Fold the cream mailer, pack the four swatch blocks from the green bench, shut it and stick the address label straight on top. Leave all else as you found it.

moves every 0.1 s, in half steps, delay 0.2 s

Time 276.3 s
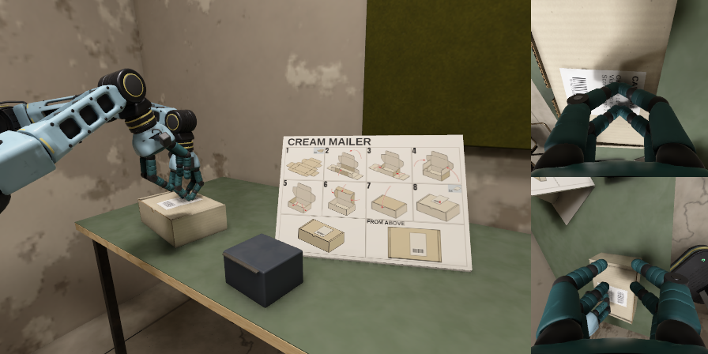C515 R443545421528592526430538440031t519477631i519523631m481523631r481477631e392525347 L435571469498600498576503565000t518504630i519495630m481496630r481505629e367502501

L453512461507500494500
L452512463507500494500
L454512464507500494500
L462512469505500493500
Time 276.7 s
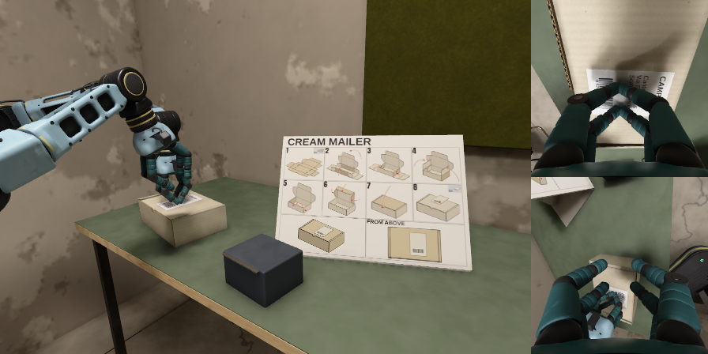C515 R443545421528593525430538440031t519477631i519523631m481523631r481477631e392525347 L427571462503600503576496565000t518504630i519495630m481497630r481506629e365495504

L472512479
L491512495500500500500
L510510512496500505500
L528510527493500508500e507522498
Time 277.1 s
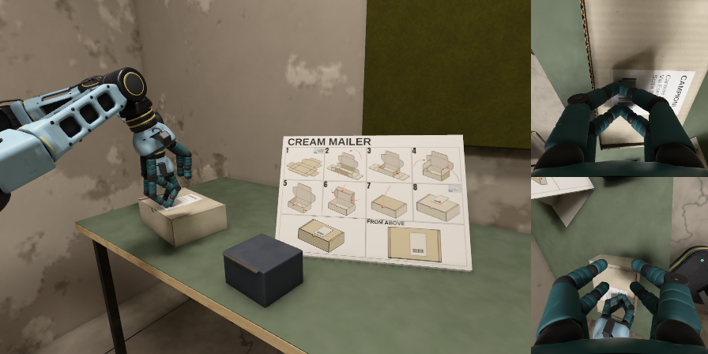C515 R443545421529593525430538440031t519477631i519523631m481523631r481477631e392525347 L422571458507600506576491565000t518504630i519495630m481497630r481506629e364493504

L543508539490500509500e510528495
L551508547490500509500t500479487i500532477m500531477r500470479
L551508547490500509500t500485491i500524485m500523485r500478487
L545508544493500508500t500491495i500515492m500514492r500487493
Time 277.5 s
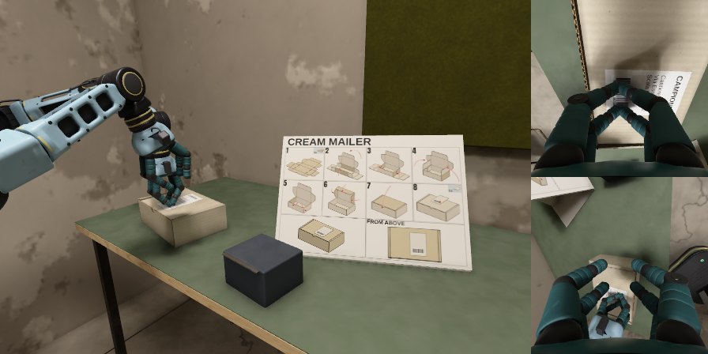C515 R443544420529593525430538440031t519477631i519523631m481523631r481477631e392525347 L426571461502600502576498565000t518504630i519494630m481496630r481506629e366497503

L539508538t500484490i500526483m500525483r500476485
L536508535497500501500t500478485i500535473m500534473r500468475
L531508531497500501500i500536473r500468476
L521508523t500478486r500468476
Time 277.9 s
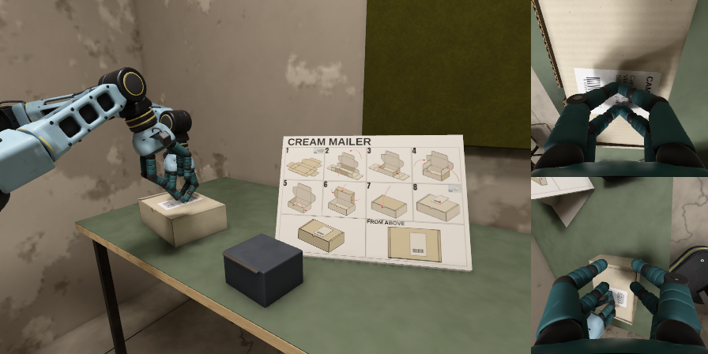C515 R443545420529593525430538440031t519477631i519523631m481523631r481477631e392525347 L434571468496600497576504565000t518503629i519493631m481496630r481506629e368502500

hold
L504510508
Li500535473
Lt500484490i500529481m500527481r500475484
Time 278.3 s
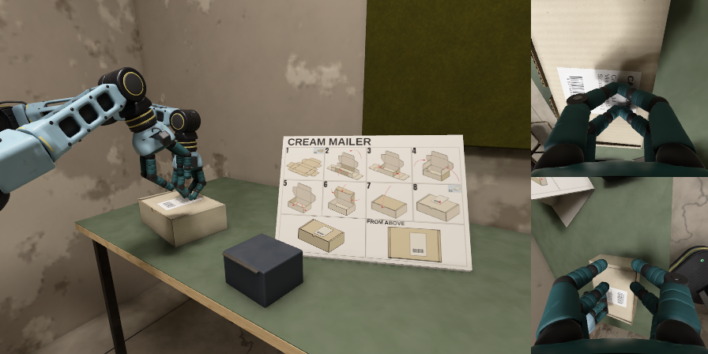C515 R443545420529593525430538440031t519477631i519523631m481523631r481477631e392525347 L437571471495600496576506565000t518503629i519493630m481496630r481505629e369504499

Lt500490494i500520488m500519488r500484490
Lt500497498i500510495m500509495r500493496
Lt500502501i500503499m500501499r500501500
R503502503 Lt500497499i500510496m500508496r500494498
Lt500487493i500524486m500523486r500480488
Lt501478486i500535474m500534474r500468477
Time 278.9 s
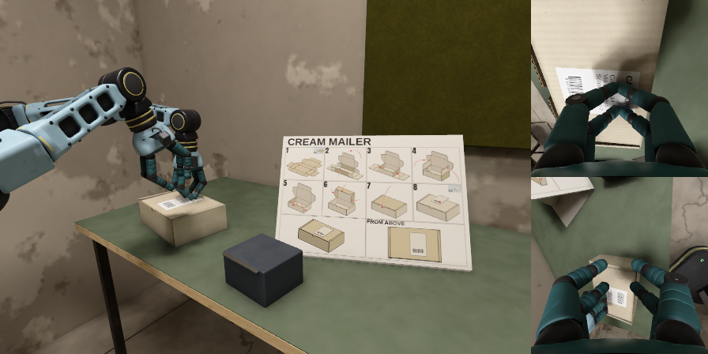C515 R443545420529593525430538440031t519477631i519523631m481523631r481477631e392525347 L438571471496600496576506565000t518504629i519492630m481494630r481506629e369504499

R500500504 Li500535474m500534474
Lt500478486i500535474r500468477
hold
R499500502 Li500536474
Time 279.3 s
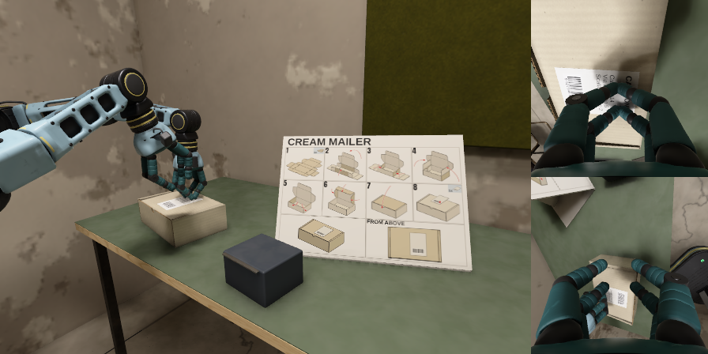C515 R444545421529593525430538440031t519477631i519523631m481523631r481477631e392525347 L438571471496600497576505565000t519503628i519493630m481496629r481505628e369504499

Rt500490500i500511500m500511500r500489500 L492492505501500498500t500482489i500532478m500531478r500472481
Rt500485500i500515500m500515500r500485500 L477458511504500495500t500500498i500512492m500510493r500492494e484460532
Ri500513500 L452428521507500492500t500525503i500482501m500480501r500520502e463430561
L418414532510500489500t500531503i500468502m500466502r500533503e441414585
Rt500498500 L392422539512500485500t500530502i500468502m500468502r500531503e421418599
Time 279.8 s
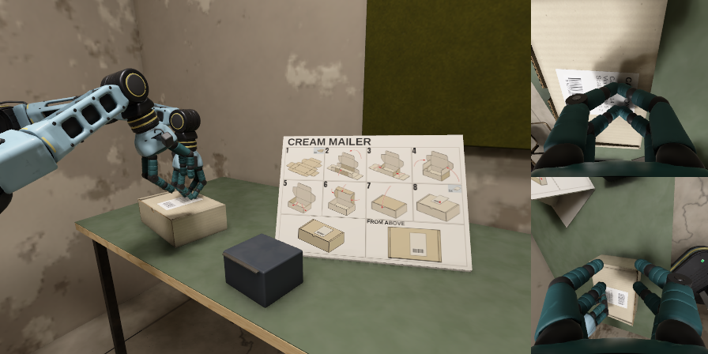C515 R445545421528593525430538440052t519466631i519533631m481533632r481467631e392525347 L436568472497600498576503565000t518505629i519494629m481495629r481506628e366498504

L379430545514500484500e409428596
L378434547514500484500i500492499e402438587
L378434547514500486500t500502500m500497500r500503500e399450576
L379436545516500487500m500499500
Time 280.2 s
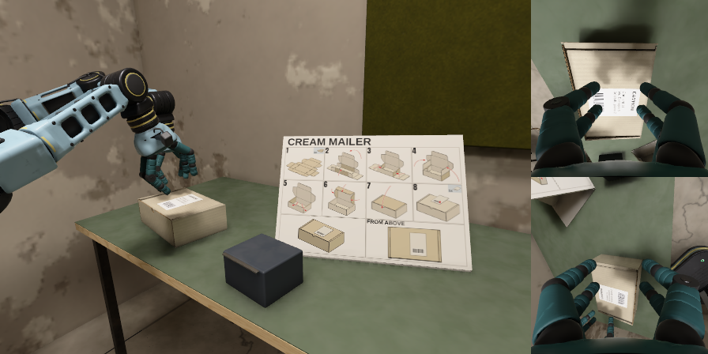C515 R444545421529593525430538440060t519462631i519538631m481537631r481462631e392525347 L422556478506600505576492565056t518536631i519464631m481465631r481535632e355487517

L379436545516500487500
L397446537513500488500
L433466524509500493500
hold
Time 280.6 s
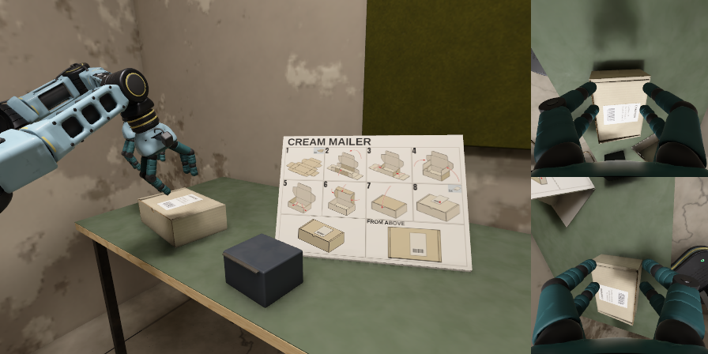C515 R444545421528593525430538440060t519462631i519538631m481538631r481462631e392525347 L399543488518597514574477563060t518539631i519462631m481462631r481538631e332480533

hold
L498498499
hold
hold
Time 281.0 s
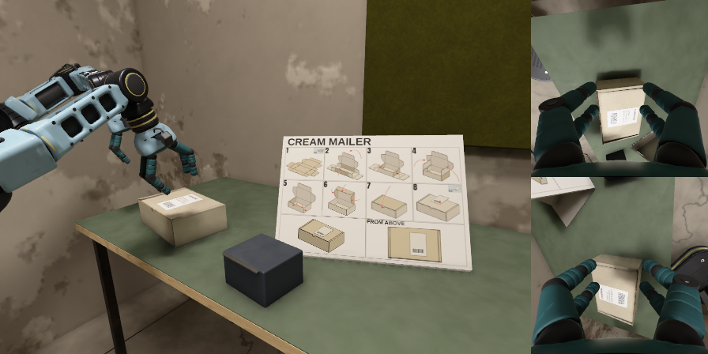C515 R444545421528593525430538440060t519462631i519538631m481538631r481462631e392525347 L394541490520596517573474563060t518539631i519462631m481462631r481538631e329480535

hold
R497498497
R495498496 L497498497
hold
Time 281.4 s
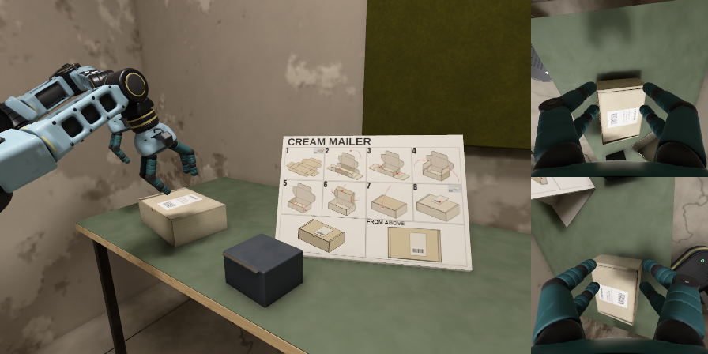C515 R444545421529593525430538440060t519462631i519538631m481538631r481462631e392525347 L394540490520597517573474563060t518539631i519462631m481462631r481538631e329480535

hold
hold
hold
hold
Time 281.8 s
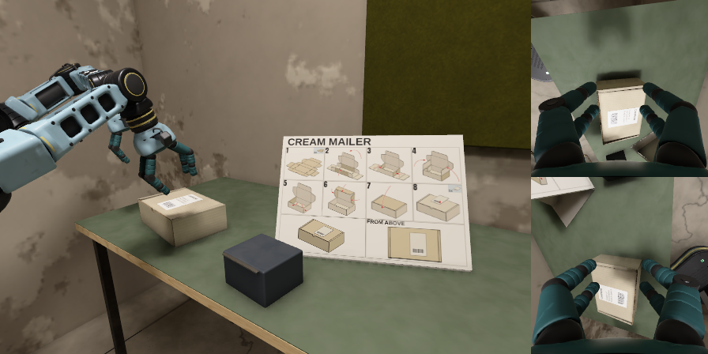C515 R444545421529593525430538440060t519462631i519538631m481538631r481462631e392525347 L393540490520597517573474563060t518539631i519462631m481462631r481538631e329480534

hold
hold
hold
hold
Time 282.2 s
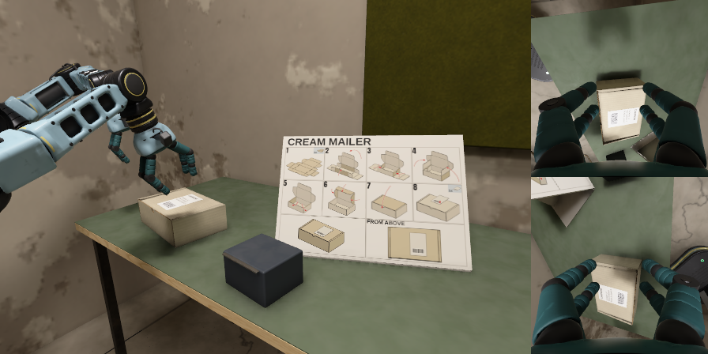C515 R444545421529593525430538440060t519462631i519538631m481538631r481462631e392525347 L394540490520597517573474563060t518539631i519462631m481462631r481538631e329480534

hold
hold
hold
hold
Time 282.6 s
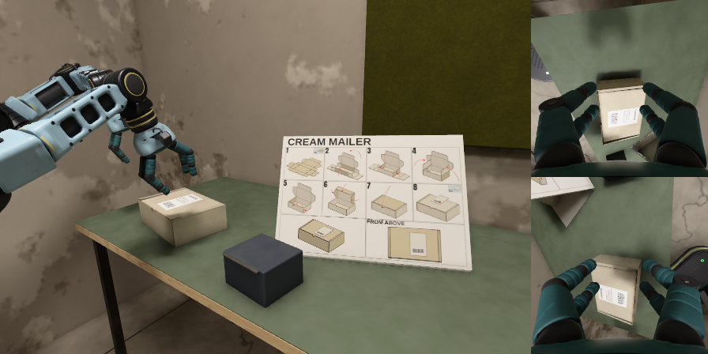C515 R444545421529593525430538440060t519462631i519538631m481538631r481462631e392525347 L394540490520597517573474563060t518539631i519462631m481462631r481538631e329480534

done
